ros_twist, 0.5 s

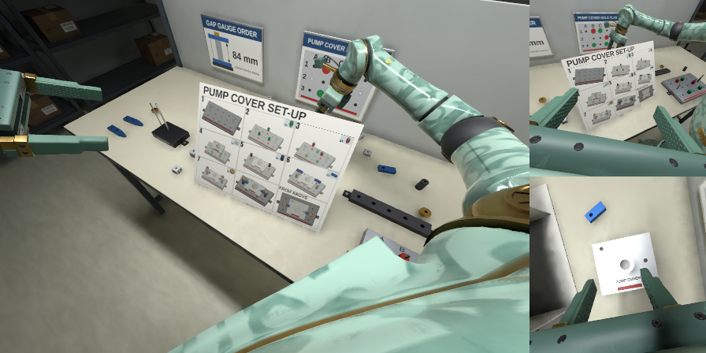R 542 -423 984, 30 22 -93, 58 -82 0, 64. L 469 89 1199, 5 -90 -44, -100 -1 -9, 110. Base. Camera 123 -32 1392, 53 -26 -80, -44 -90 0

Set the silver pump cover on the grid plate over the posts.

right_twist: {linear: {x: 0.023, y: -0.001, z: -0.107}, angular: {x: 0.00, y: -0.01, z: -0.02}}
right_gripper: {position: 0.064}
left_twist: {linear: {x: 0.000, y: 0.000, z: 0.000}, angular: {x: 0.00, y: 0.00, z: 0.00}}
left_gripper: {position: 0.110}
cmd_vel: {linear: {x: 0.000, y: 0.000}, angular: {z: 0.000}}
